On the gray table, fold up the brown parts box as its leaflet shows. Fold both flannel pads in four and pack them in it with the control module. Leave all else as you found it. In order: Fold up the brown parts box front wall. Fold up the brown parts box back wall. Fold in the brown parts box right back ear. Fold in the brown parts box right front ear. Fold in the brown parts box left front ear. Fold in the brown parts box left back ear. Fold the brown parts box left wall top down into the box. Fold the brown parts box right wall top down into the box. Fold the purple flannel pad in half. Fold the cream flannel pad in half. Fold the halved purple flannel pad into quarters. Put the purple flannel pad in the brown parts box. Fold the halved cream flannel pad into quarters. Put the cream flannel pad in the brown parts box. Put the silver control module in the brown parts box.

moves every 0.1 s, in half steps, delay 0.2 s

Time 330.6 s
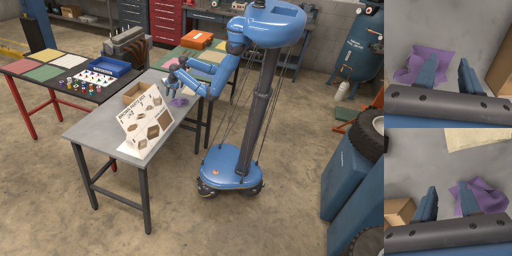C539 R491751698487599506590514460040e576711703 L477752659489599505409488541040e551717620

L505544513496500491500
L501542508497500493500
L500538504498500494500
L501534502499500496500
L502526499
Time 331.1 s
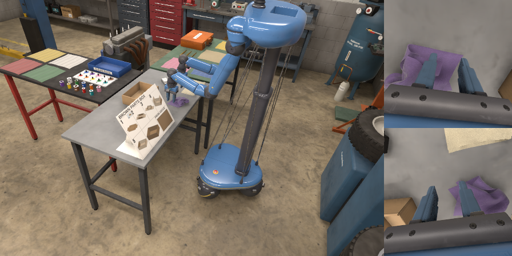C539 R491751699487599506590514460040e576711703 L478765663498600501409498541040e548716623

L500518500
L500512500
L500508500
R500500500
L502506499500500500497
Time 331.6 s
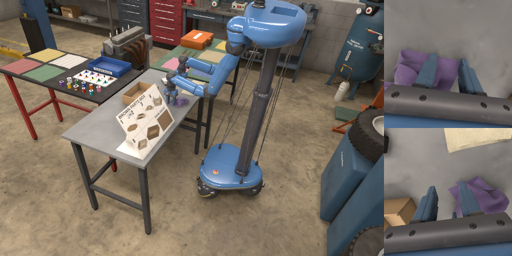C539 R491751699487599506590514460040e576711703 L478771663500600500409500541040e547716623

L500506500500500500496
L500506500499500498504
hold
hold
hold
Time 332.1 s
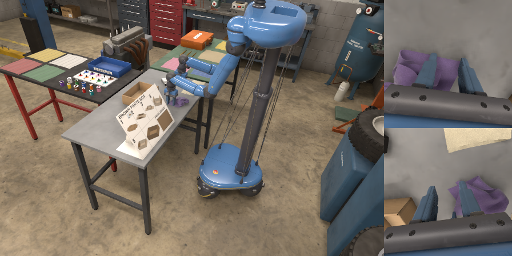C539 R491751698487599506590514460040e576711703 L478772664500600500409500541035e547716623

L502506499500500500496
hold
hold
L501506497498500501496
hold
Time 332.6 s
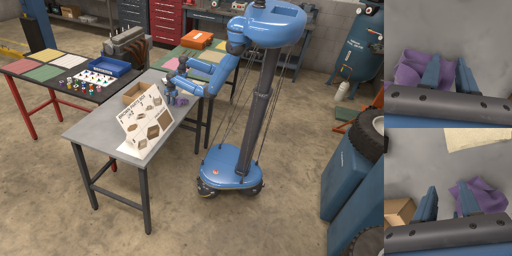C539 R491751699487599506590514460040e576711703 L478772664500600500409500541030e547716623

hold
hold
L502506499499500498495
hold
L500506500500500500500
hold
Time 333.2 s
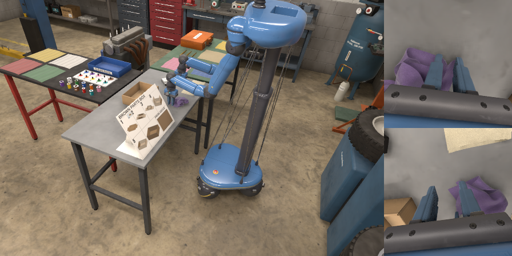C539 R491751699487599506590514460040e576711703 L478772664500600500409500541022e547716623

L502506499500500500496
hold
hold
hold
L501506497500500500495
hold
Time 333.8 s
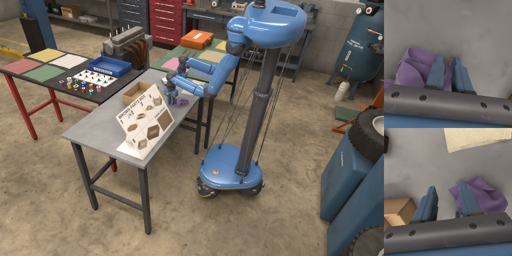C539 R491751699487599506590514460040e576711703 L478772664500600500409500541018e547716623

hold
hold
L502508499499500498493
L502508499499500498493
hold
hold
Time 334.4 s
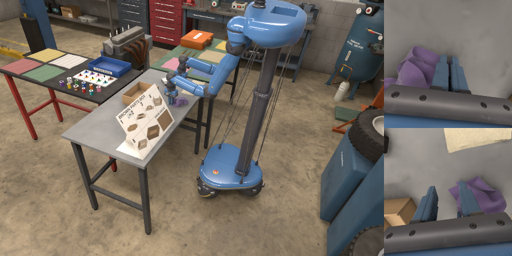C539 R491750699487599506590514460040e576711703 L478772664500600500409500541005e547716623

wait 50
L499502498
L499496498
L500492500498500501495
L500490500
L499486498500500500500
L495482498
L488482496501500502500
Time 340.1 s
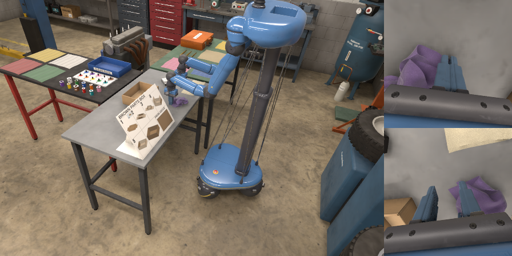C539 R491751699487599506590514460040e576711703 L478770663500600499409500541002e547716623

L481482495501500504500
L478482494501500504500
L476482494501500504500
L471484492501500504500
L464486491502500506500
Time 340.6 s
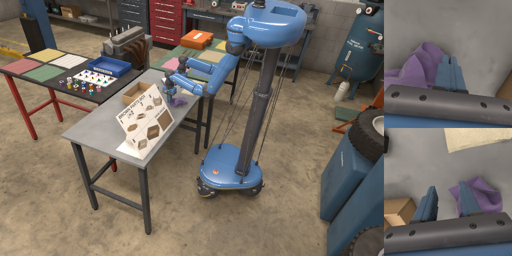C539 R491751699487599506590514460040e576711703 L475766663499600500409498541003e545715623

L459486489502500506500
L461488490501500504500
L476492494
L492498497
L500498500501500502500
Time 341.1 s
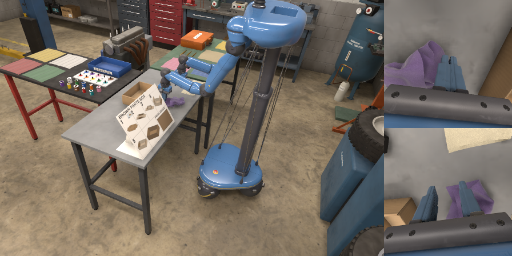C539 R491751699487599506590514460040e576711703 L464762660494600502409494541003e539713624

hold
hold
hold
R497508493499500498500 L498492501
R495516487499500496500 L498482501501500502500
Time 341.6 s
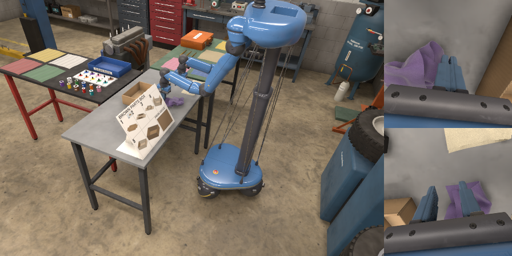C539 R491751699487599506590514460040e576711703 L463761660493600503409493541003e539713624

R494520485498500494500 L498478501501500504500
R495520483498500494500 L498478501501500504500
R495518483498500494500 L498478501
R496518484498500494500 L498478501501500502500
R496518484498500494500 L496478501501500504500
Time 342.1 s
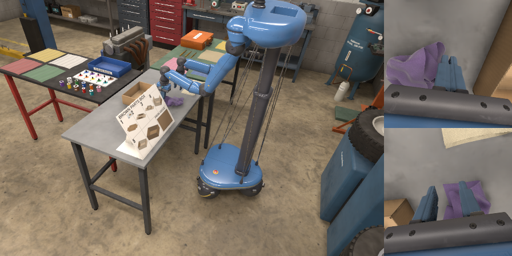C539 R490755695491600504591510459040e573710702 L463757660491600504409491541002e539713624

R496518484499500496500 L496480501501500504500
R496510491 L500488500
hold
hold
hold
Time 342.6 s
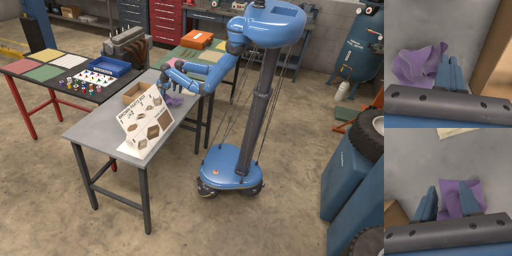C539 R488759692495600503591506459040e570708700 L462752660489599505409488541002e539713624

hold
hold
R501514493497514499500
R504526488497526497500
R504528488498524494500
R501526491498516494500
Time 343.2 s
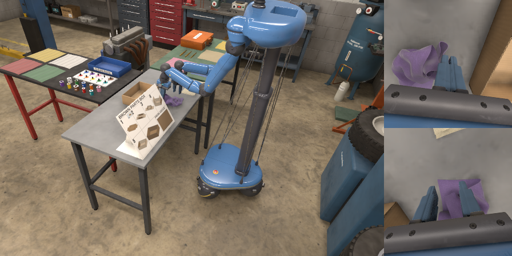C539 R489762691496600502588505453040e570708700 L462752660489599505409488541002e539713624

R500528496497508497500
R502528499
R500524500499500498500
R500518500
R500512500
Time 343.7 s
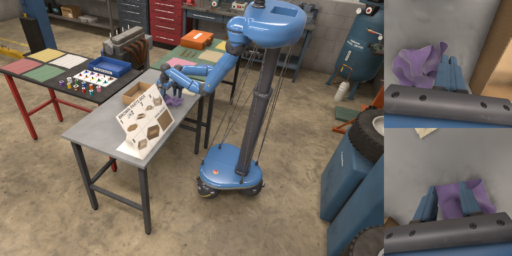C539 R489769689500600500583500444040e569707700 L462752660489599505409488541002e539713624

R502510499
R500506500
R502506499500500500497
hold
R500506500500500500495 L498500501
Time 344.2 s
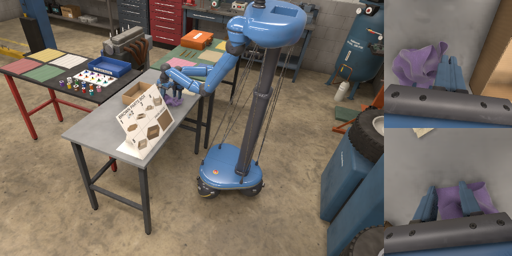C539 R489772689500600500583500444040e568707700 L462752660489599505409488541002e539713624

hold
R501506502500500500495
hold
R503506501
R503506501502500499496
